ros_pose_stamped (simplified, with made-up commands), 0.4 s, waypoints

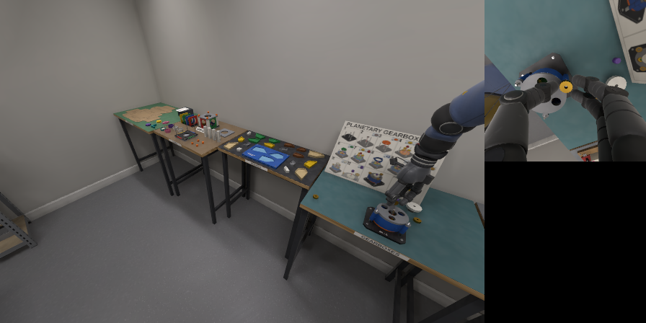R 510 -716 97, -1 0 -100, 14 -99 0, 23, tips 0 -24 176, 15 22 178, -15 22 178. Base. Camera 141 -24 614, 82 -15 -56, -18 -98 0
pose: {position: {x: 0.5099, y: -0.7155, z: 0.0966}, orientation: {x: -0.998, y: -0.070, z: 0.003, w: 0.002}}
gripper: {position: 0.0233}
thumb: {thumb_x: 0.0000, thumb_y: -0.0238, thumb_z: 0.1764}
index: {index_x: 0.0152, index_y: 0.0217, index_z: 0.1779}
middle: {middle_x: -0.0152, middle_y: 0.0222, middle_z: 0.1784}
base: {forward: 0.0000, left: 0.0000, turn_left: 0.000}

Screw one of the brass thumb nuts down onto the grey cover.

pose: {position: {x: 0.5107, y: -0.7158, z: 0.0958}, orientation: {x: -0.999, y: -0.042, z: 0.003, w: 0.003}}
gripper: {position: 0.0140}
thumb: {thumb_x: 0.0000, thumb_y: -0.0198, thumb_z: 0.1763}
index: {index_x: 0.0152, index_y: 0.0167, index_z: 0.1779}
middle: {middle_x: -0.0152, middle_y: 0.0162, middle_z: 0.1784}
base: {forward: -0.0001, left: 0.0000, turn_left: 0.000}
